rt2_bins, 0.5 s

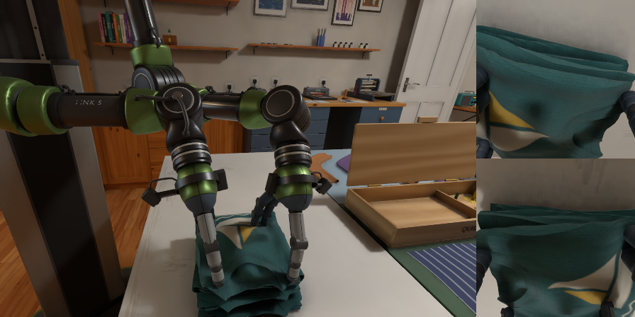R 485 145 68, 15 10 -98, -86 51 -8, 121, tips 0 -69 146, 12 69 147, -12 69 147. L 552 236 64, -7 -15 -99, 89 -47 1, 121, tips 0 70 146, 12 -68 147, -12 -69 147. Base. Camera 740 -55 362, -65 66 -37, 70 71 3

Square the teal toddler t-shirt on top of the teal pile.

0 128 128 129 128 128 128 9 128 128 128 128 128 128 128 127 128 128 128 129 128 128 128 11 128 128 128 128 128 128 128 128 128 128 128 128
